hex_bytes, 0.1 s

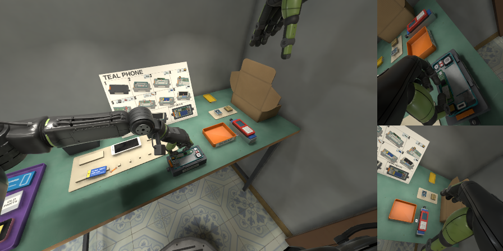R 185 71 352, 0 100 0, -17 0 99, 96, tips 15 -12 123, 21 106 124, 4 106 125, -13 107 122, -28 104 102. L -34 439 320, 0 100 0, -90 0 -44, 8, tips 18 -31 107, 18 -63 108, 6 -44 74, -10 -40 66, -22 -40 59. Base. Head -10 42. Camera 490, 0 67 74, 100 0 0

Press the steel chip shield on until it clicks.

8008008008008008000008008008008008008008008008008008008008008008007FA80780D8257F481AFEA800800800800800800800800800800800800800800800800800800800800
